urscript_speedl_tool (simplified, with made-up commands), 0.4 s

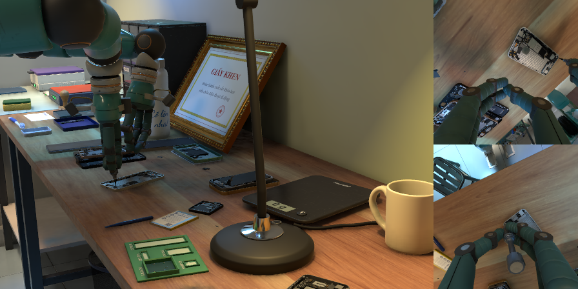R -221 331 1167, 1 100 0, -13 0 99, 3, tips 0 -10 145, 12 8 146, -12 12 145. L -202 335 1324, -20 95 -24, -33 -29 -90, 0, tips 0 4 145, 12 -4 146, -12 -5 146. Base. Camera 391, -1 25 97, 100 2 0

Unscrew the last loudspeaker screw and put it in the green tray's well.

right: speedl(in_tool([0.000, 0.000, -0.005, 0.00, 0.00, 0.00]), a=5)
right: rq_move(255)
right: set_thumb([0.000, -0.016, 0.010])
right: set_index([0.000, 0.011, 0.005])
right: set_middle([0.000, 0.011, 0.007])
left: speedl(in_tool([0.000, 0.000, 0.000, 0.00, 0.00, 0.00]), a=5)
left: rq_move(255)
left: set_thumb([0.000, 0.000, 0.000])
left: set_index([0.000, 0.000, 0.000])
left: set_middle([0.000, 0.000, 0.000])
set_base([0.000, 0.000, 0.000])
